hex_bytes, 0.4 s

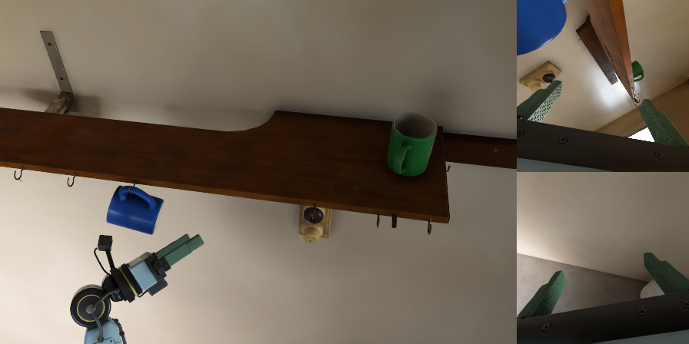R 632 1158 462, -15 66 74, 98 -1 21, 110. L -158 763 617, 81 -12 58, 33 -72 -61, 110. Camera 2421, -2 69 73, 100 4 0

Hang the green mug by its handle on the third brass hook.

8008008008008008000007F0BB5A93A71750A3E000
